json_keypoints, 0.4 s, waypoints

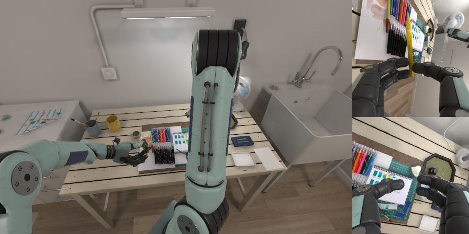R 367 -717 202, 22 -34 -91, -49 -85 20, 27, tips 0 -25 159, 15 24 160, -15 24 161. L 433 -348 158, -32 -75 -58, -23 -53 82, 4, tips 0 15 158, 15 -11 160, -15 -11 159. Camera 22 -66 838, 46 -58 -67, -78 -62 0
{"right": {"points": [340.2, -675.4, 311.9, 378.1, -696.9, 197.6, 355.0, -736.6, 207.0], "thumb": [0.0, -25.1, 158.8], "index": [15.2, 24.1, 160.2], "middle": [-15.2, 24.2, 160.7]}, "left": {"points": [471.1, -258.1, 227.0, 430.1, -354.7, 167.6, 435.5, -342.1, 148.2], "thumb": [0.0, 15.1, 157.9], "index": [15.2, -11.1, 159.6], "middle": [-15.2, -11.4, 159.3]}}

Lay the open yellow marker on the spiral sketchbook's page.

{"right": {"points": [385.6, -572.8, 332.8, 424.4, -550.8, 219.0, 407.0, -593.6, 214.2], "thumb": [0.0, -24.8, 158.8], "index": [15.2, 24.2, 160.1], "middle": [-15.2, 24.3, 160.6]}, "left": {"points": [471.2, -257.8, 227.2, 430.8, -353.5, 166.3, 435.4, -342.9, 149.9], "thumb": [0.0, 0.9, 149.0], "index": [15.2, 2.7, 151.7], "middle": [-15.2, 0.4, 153.2]}}
